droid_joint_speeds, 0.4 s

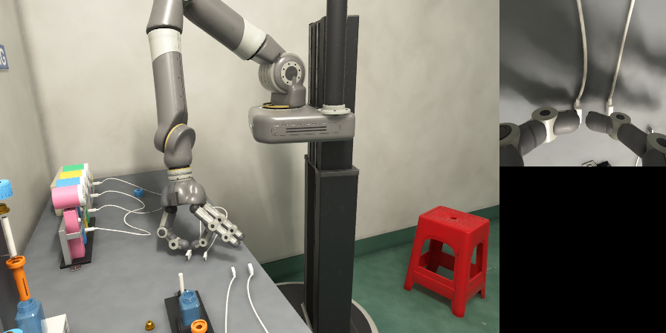R joints -18 49 21 127 -33 4 -104, 347 313 24, -8 24 -97, -97 20 13, 6, tips 0 -16 158, 30 125 157, 0 13 160, -30 125 157. Torso joints 829. Base. Camera 234 1105 462, -6 -96 -28, -100 7 -4

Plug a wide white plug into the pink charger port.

[0.04, 0.06, 0.00, -0.07, -0.04, 0.03, -0.03, 0.96, 0.000, 0.000, 0.000, 0.000, 0.000, 0.000, 0.000, 0.000, 0.000, 0.000, 0.000, 0.000, 0.000, 0.000, 0.000, 0.000]
